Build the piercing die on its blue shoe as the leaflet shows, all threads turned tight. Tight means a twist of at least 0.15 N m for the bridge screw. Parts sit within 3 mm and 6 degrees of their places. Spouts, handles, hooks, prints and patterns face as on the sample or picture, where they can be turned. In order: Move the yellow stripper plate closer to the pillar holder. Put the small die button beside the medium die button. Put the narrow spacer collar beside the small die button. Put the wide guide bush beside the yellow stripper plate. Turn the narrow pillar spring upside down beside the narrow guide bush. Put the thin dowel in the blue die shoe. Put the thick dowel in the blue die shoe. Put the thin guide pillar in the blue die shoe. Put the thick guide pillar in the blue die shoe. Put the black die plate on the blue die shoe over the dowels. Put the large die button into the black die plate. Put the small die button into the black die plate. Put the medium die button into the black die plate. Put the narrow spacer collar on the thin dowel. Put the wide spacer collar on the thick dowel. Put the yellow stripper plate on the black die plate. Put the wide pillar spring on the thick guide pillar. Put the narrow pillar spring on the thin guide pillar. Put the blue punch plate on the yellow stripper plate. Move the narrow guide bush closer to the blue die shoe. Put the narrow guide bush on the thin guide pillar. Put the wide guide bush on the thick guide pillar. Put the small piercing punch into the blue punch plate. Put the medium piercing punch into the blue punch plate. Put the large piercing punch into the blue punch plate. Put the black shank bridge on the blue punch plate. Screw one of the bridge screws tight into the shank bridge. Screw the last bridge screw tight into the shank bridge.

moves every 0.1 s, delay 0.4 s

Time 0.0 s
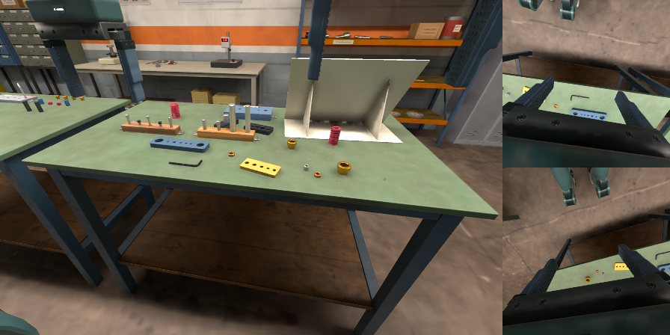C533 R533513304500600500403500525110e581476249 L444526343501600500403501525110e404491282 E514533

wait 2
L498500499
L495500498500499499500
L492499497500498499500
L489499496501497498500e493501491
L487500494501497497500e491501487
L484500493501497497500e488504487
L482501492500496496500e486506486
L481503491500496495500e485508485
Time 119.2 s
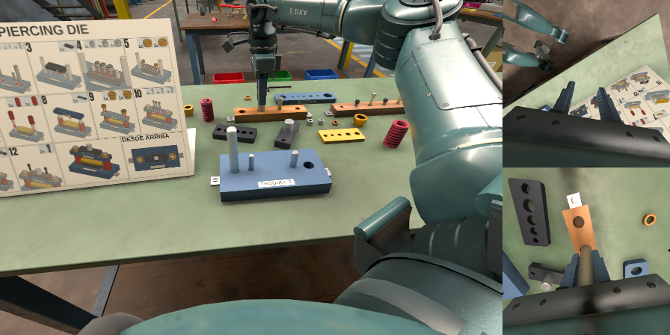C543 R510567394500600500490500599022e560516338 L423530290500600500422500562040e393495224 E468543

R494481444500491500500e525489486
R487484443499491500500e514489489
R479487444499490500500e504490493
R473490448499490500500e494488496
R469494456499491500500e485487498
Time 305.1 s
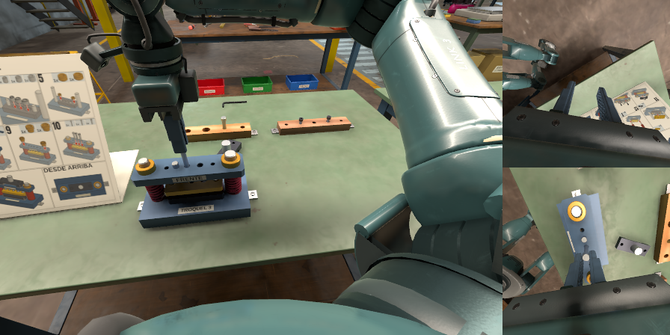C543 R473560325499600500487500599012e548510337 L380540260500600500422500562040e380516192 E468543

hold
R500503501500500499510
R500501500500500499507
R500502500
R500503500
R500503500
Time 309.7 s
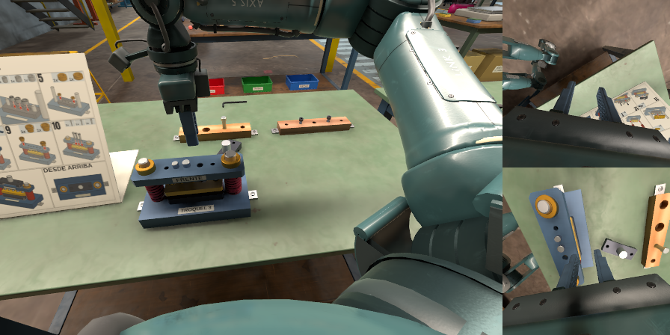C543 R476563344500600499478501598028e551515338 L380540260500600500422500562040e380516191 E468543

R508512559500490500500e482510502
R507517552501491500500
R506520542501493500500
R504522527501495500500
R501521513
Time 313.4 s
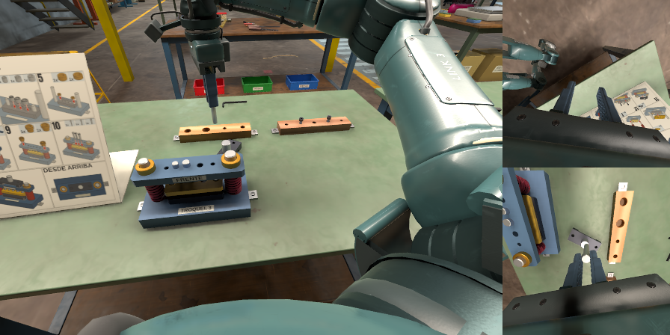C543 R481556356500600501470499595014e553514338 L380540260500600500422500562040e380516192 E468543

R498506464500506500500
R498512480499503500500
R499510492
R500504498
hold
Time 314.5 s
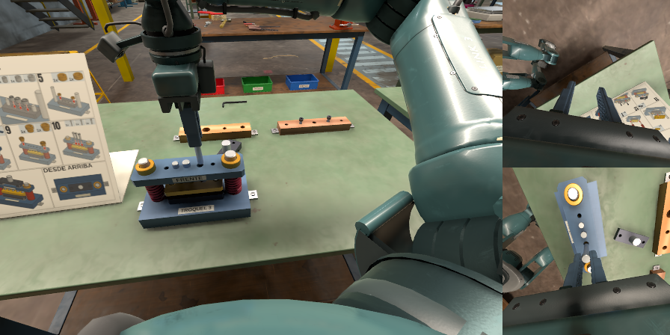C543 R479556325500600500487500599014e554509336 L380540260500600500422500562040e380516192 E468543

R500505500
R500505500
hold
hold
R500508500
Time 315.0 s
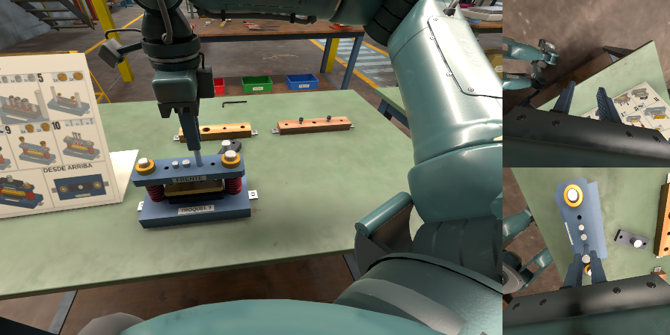C543 R479558325500600500487500599014e553510336 L380540260500600500422500562040e380516192 E468543

R500513500
R500515501
R500518501
R500520501e500505502
R500520500
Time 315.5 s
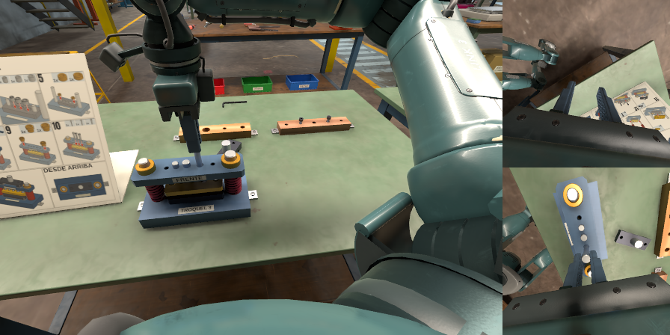C543 R479560325500600501487499599014e553510337 L380540260500600500422500562040e380516192 E468543

R500519500
R501519500
R501515500
hold
R500508500
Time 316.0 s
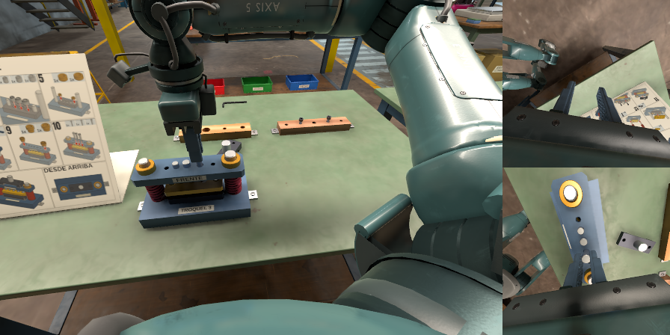C543 R479566326499600501487499599014e553512337 L380540260500600500422500562040e380516192 E468543

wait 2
R500510500
R501512500
R501514500
R501514500
R501512500
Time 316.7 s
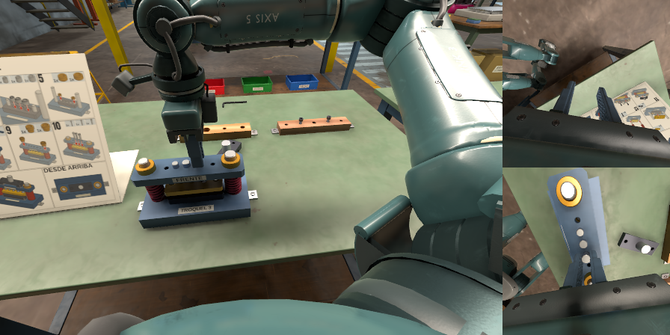C543 R479568326499600500487499599014e553513338 L379540260500600500422500562040e380516192 E468543

hold
hold
R500505500499500499510
R500501500499500499508
R500500498
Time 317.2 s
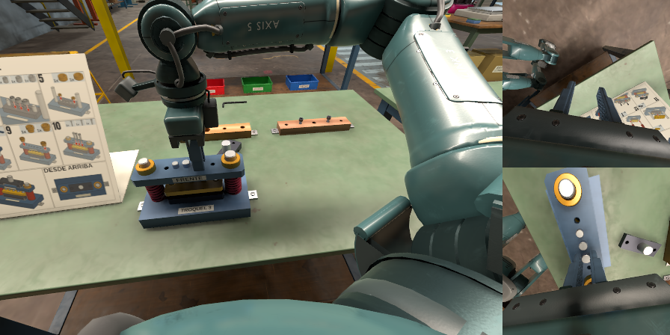C543 R479570326499600501487499599014e554514338 L380540260500600500422500562040e380516192 E468543

hold
hold
hold
hold
hold
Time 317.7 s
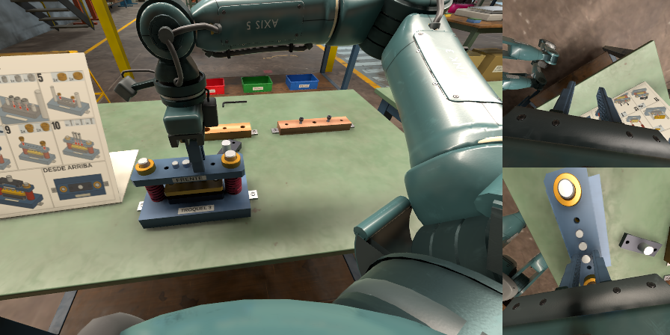C543 R479570325500600500487500599022e553514338 L380540260500600500422500562040e380516192 E468543

R501487504500499500500
R502476511500495500533
R505482524500483500500
R508494537500471500500
R509502544500465500500e508510503
R509506544500463499500
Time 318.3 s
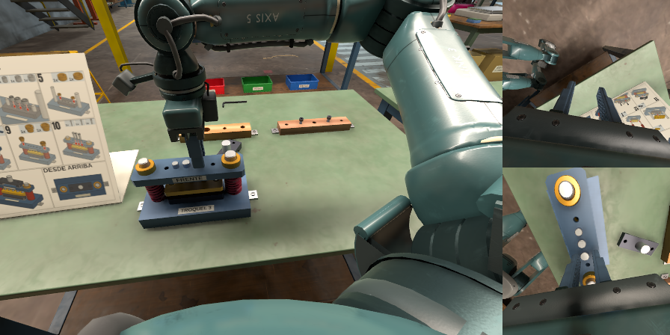C543 R479565327500600500484500599028e554513337 L380540260500600500422500562040e380516192 E468543

R509510544500462499500
R509515542500463500500
R508524537500467500500
R506532529500473500500
R504533517500484500500
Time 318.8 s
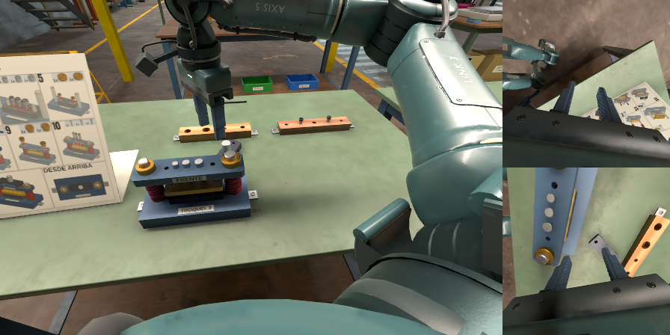C543 R484565350500600500428500570055e558519339 L380540260500600500422500562040e380516192 E468543

R502527506501494500500
R500515501
hold
R500500500500500500500
hold
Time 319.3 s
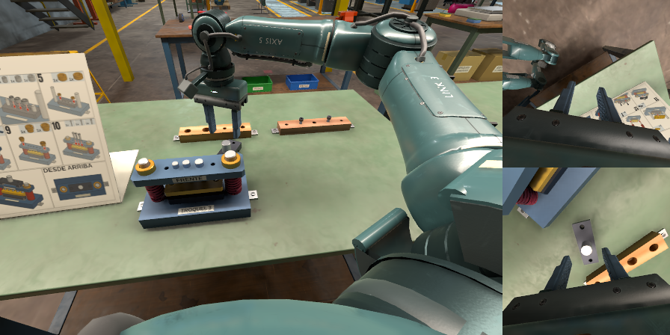C543 R486580363500600500407500536055e559528341 L380540260500600500422500562040e380516191 E468543

R500501500
R500507500
R500516500
R500523500e500506501
R500527500
R500523500
R500517500500500500474
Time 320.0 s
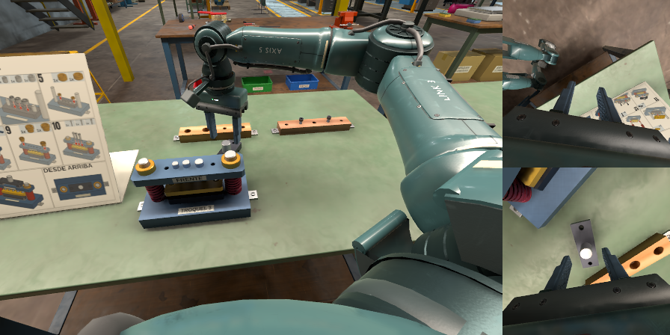C543 R486584363500600500407500536055e559530341 L380540260500600500422500562040e380516192 E468543

R500509500
hold
hold
hold
hold
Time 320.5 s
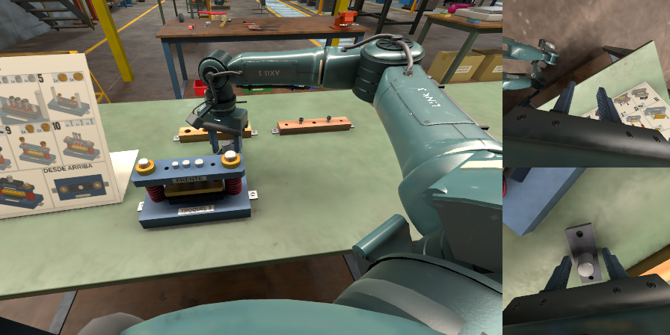C543 R486595363500600500407500536050e558534342 L380540260500600500422500562040e380516191 E468543

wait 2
R499487500
R499472498500501500500
R497455493500505501500
R495447485500510500500
R491448473500519500500e496474495
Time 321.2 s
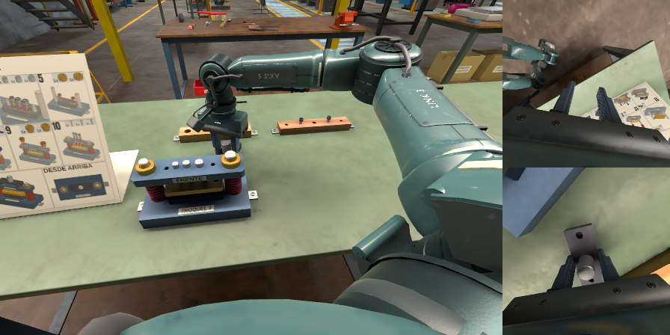C543 R486595363500600500407500536040e558533342 L380540260500600500422500562040e380516191 E468543

R488455463500528500500e494474494
R487464459501533500500e492476494
R486472457501534500500e489480495
R486478457500534500500e488480494
R487483460500534501500e488481493
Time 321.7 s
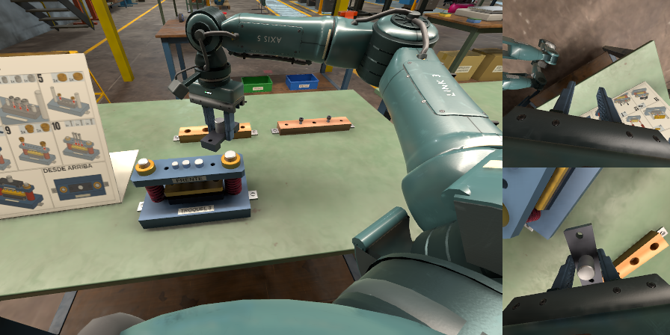C543 R483571354500600500417500556040e557521340 L380540260500600500422500562040e380516191 E468543

R488491465500531501500e489485494
R491499471500526500500
R494509481500517500500
R497516492500507500500
R499512498
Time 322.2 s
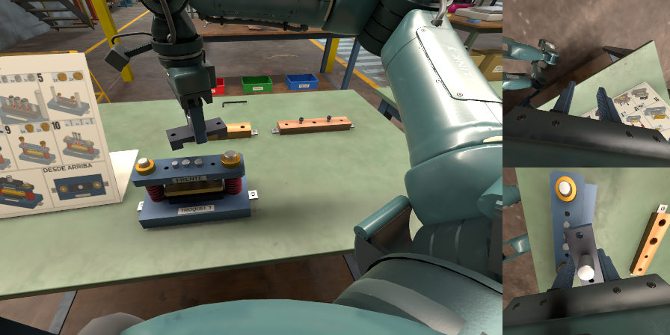C543 R476559332500600501467499594040e551511336 L380540260500600500422500562040e380516192 E468543

hold
hold
hold
R500501500
R500503500
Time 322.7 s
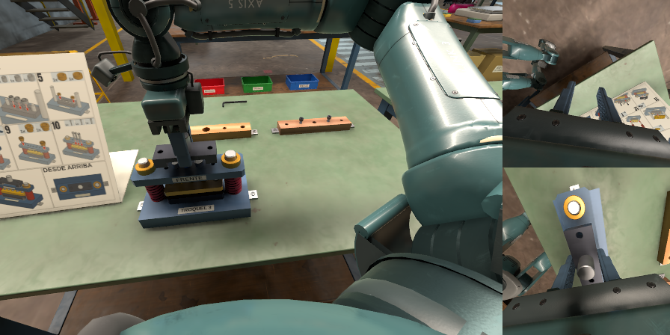C543 R474564325500600500487500599040e549511337 L380540260500600500422500562040e380516191 E468543

R500503500
R500503500
R500504500
R501505500
R501503500
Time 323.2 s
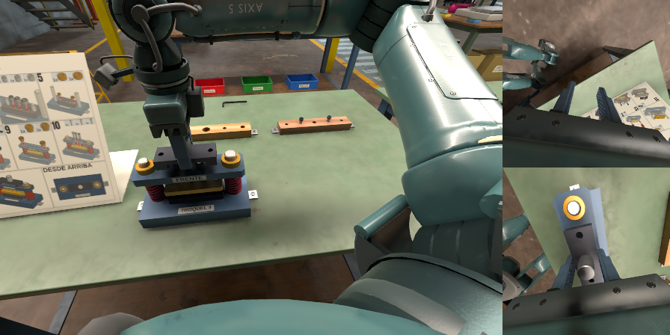C543 R474566325500600500487500599040e549512337 L380540260500600500422500562040e380516191 E468543

hold
hold
R499501499
R499505499500500500510
R500504500500500500508
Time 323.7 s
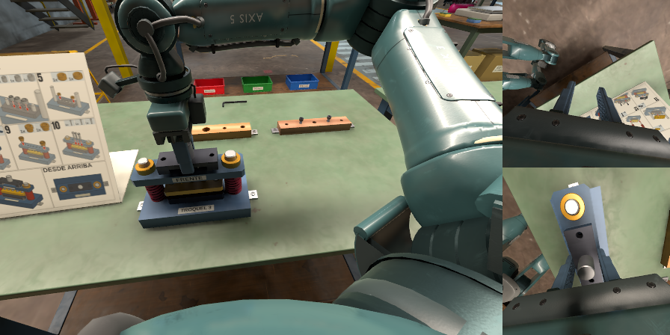C543 R474568325500600500487500599040e549513337 L380540260500600500422500562040e380516191 E468543

hold
hold
hold
hold
R500485500
R502470501
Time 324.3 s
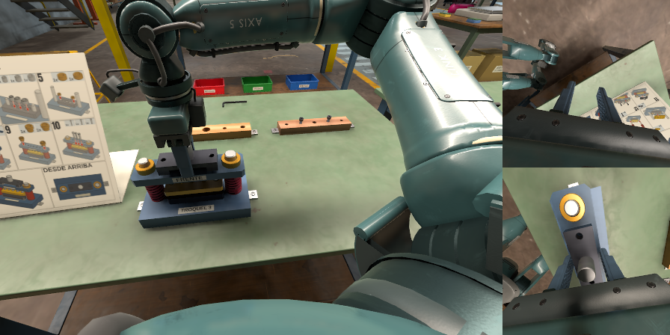C543 R474570325500600500487500599048e549513338 L380540260500600500422500562040e380516192 E468543

R510461507
R521462517500500500477e521488494
R535476529e534498497
R546494538e543510499
R550505542e546516498
R550507542e543518496
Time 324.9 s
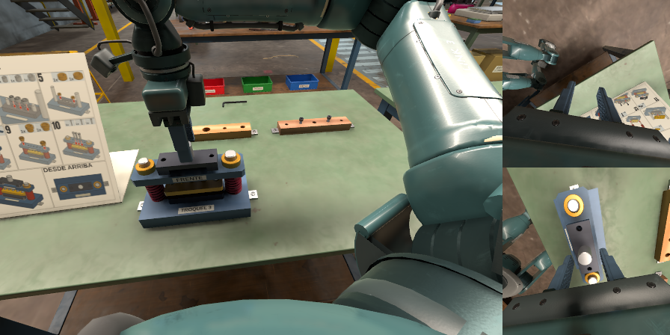C543 R477556327500600501487499599048e554508336 L380540260500600500422500562040e380516192 E468543

R550508542e538518494
R551510542499500499500e534517492
R550511542
R550511541
R549513541
